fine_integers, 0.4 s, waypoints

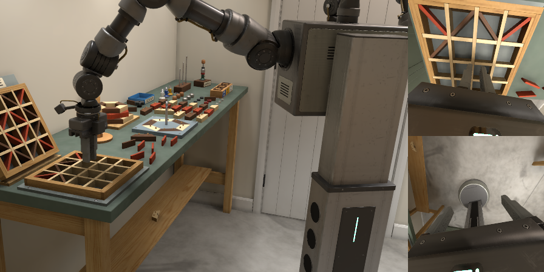R 368 -120 303, 0 0 -100, 0 -100 0, 110. L -3 766 67, 0 1 -100, 82 -57 0, 18. Base. Camera -1171 665 505, 93 -18 -30, -18 -98 5
36753,-12040,30292,31406,7,-10,11000,-298,76609,6673,-27772,-14534,-103,1787,0,0,0

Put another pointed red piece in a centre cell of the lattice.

36723,-12056,30302,31418,6,-6,11000,6232,70081,6670,-21745,-22624,-73,1787,-3,-1,3
